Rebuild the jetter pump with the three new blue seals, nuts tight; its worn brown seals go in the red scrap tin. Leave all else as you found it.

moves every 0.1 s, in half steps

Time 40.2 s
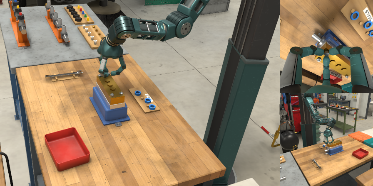C534 R482674538496600497549499413016t500484636i515508637m486508637e547623562

R498500499497604497500
R499498502498566499500
R500498503500524500500
hold
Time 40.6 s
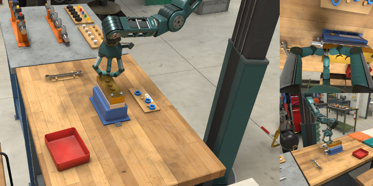C534 R482674537495600498501498400016t500484636i515508637m486508636e540616558

hold
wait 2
R498502499
R498504499m500500501
hold
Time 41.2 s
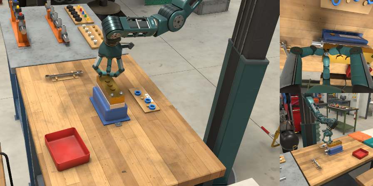C534 R482674538495600498501498400016t500484636i515508637m487508636e540616558

hold
R500502500t500502501i497498500m502499501
R500502500501498498500t500504500i495497499m504498500
R500502500501496498500t500505500i495497499
R500502500500494500500t500499500i500500499m504498500
